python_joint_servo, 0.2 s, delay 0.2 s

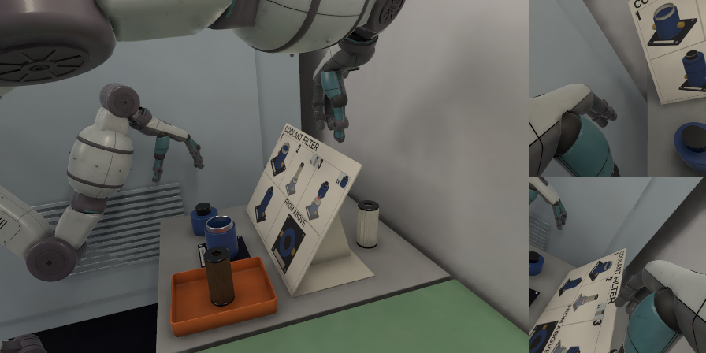R joints -15 117 42 73 -39 68 121, 762 -541 320, 1 0 -100, 58 81 0, 74, tips 21 11 153, 30 106 155, 5 105 154. L joints 56 -24 -22 121 -29 -115 6, 643 -74 160, 0 0 -100, -100 0 0, 119, tips 21 14 152, 30 -130 154, 6 -130 154. Torso joints 403. Base. Camera 216 -942 481, 62 70 -36, 73 -68 -7
right.servo_j([-0.267, 2.044, 0.731, 1.273, -0.682, 1.185, 2.110])
right.gripper.move(0.074)
right.move_thumb(0.021, 0.011, 0.153)
right.move_index(0.030, 0.106, 0.155)
right.move_middle(0.005, 0.105, 0.154)
left.servo_j([0.970, -0.411, -0.386, 2.104, -0.503, -2.011, 0.105])
left.gripper.move(0.119)
left.move_thumb(0.021, 0.014, 0.152)
left.move_index(0.030, -0.130, 0.154)
left.move_middle(0.006, -0.130, 0.154)
torso.move(0.403)
base.move(0.000, 0.000, 0.000)

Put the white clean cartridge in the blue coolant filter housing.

right.servo_j([-0.250, 2.036, 0.728, 1.292, -0.693, 1.183, 2.122])
right.move_thumb(0.022, 0.010, 0.153)
right.move_index(0.030, 0.106, 0.154)
left.servo_j([0.968, -0.410, -0.387, 2.117, -0.505, -2.018, 0.101])
base.move(0.072, -0.037, 0.000)
